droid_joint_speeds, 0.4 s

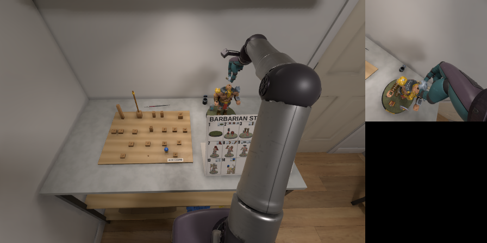R joints 17 39 6 61 8 44 -19, 724 -114 293, 0 0 -100, 100 4 0, 14, tips 15 26 124, 15 65 125, 7 45 62, -10 43 55, -22 42 51. Torso joints 716. Base. Camera 22 150 760, 66 -2 -75, -3 -100 0

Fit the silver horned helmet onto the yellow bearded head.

[0.01, 0.01, 0.01, 0.06, 0.01, -0.07, -0.02, 1.00, 0.000, 0.000, 0.000, 0.000, 0.000, 0.000, 0.000, 0.000, 0.000, 0.000, 0.000, 0.000, 0.000, 0.000, 0.000, 0.000, 0.000, 0.000, 0.000]
